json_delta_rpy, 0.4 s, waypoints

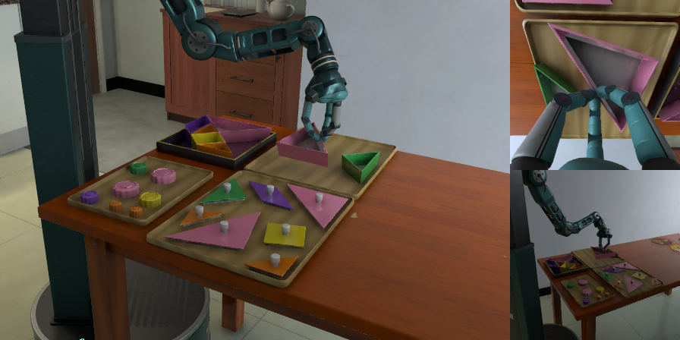R 535 -167 95, -1 1 -100, -50 87 1, 0, tips 0 -6 152, 9 5 152, -6 3 152. Base. Camera 285 -1364 530, 7 91 -40, 100 -6 4

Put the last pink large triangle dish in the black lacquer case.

{"arm": {"position": {"x": -121.4, "y": 85.7, "z": -6.4}, "rotation": {"roll": -0.2, "pitch": 4.1, "yaw": -25.3}, "grip": 0.16, "thumb": {"thumb_x": 0.0, "thumb_y": 21.6, "thumb_z": -14.1}, "index": {"index_x": -27.3, "index_y": -16.0, "index_z": -21.3}, "middle": {"middle_x": 25.7, "middle_y": -14.2, "middle_z": -20.8}}}
